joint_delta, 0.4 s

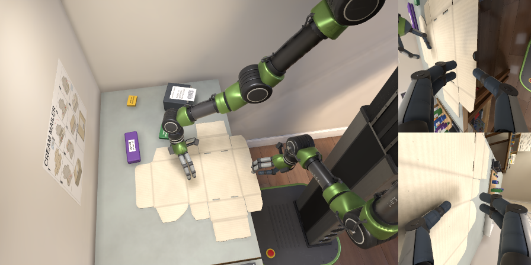R joints 3 27 38 18 -72 -116, 534 -105 44, -23 81 -53, -14 51 85, 52, tips 0 -34 145, 12 35 146, -12 35 146. L joints -79 -11 90 -8 -76 72, 254 -85 40, 73 -11 -67, -66 11 -74, 30, tips 0 24 145, 12 -23 146, -12 -23 146. Torso joints 780. Base. Camera 549 434 1180, -6 -54 -84, -99 13 -1

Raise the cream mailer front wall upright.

R500504487502509497507t500494501i500500500m500500500 L500505476499519503501t500500500i500500500m500500500 B500500500
